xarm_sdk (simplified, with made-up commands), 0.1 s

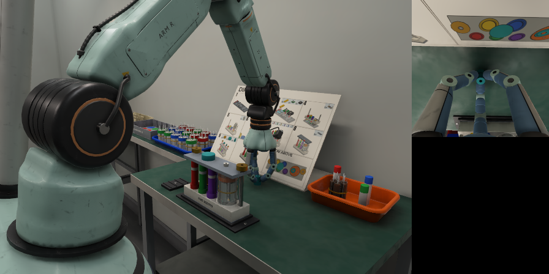R 485 78 25, 0 0 -100, -51 -86 -1, 13, tips 0 -13 147, 13 7 147, -13 8 147. Base. Camera -169 -441 360, 63 73 -25, 76 -65 0
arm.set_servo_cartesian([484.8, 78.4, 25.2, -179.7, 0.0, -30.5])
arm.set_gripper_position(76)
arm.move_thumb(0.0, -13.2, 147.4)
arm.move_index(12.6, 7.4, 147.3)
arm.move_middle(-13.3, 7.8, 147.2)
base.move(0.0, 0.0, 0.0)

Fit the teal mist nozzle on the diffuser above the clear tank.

arm.set_servo_cartesian([484.7, 78.4, 24.8, -179.7, 0.0, -30.5])
arm.set_gripper_position(0)
arm.move_thumb(0.0, 0.0, 140.2)
arm.move_index(-2.4, -1.1, 137.2)
arm.move_middle(2.9, -1.8, 137.1)
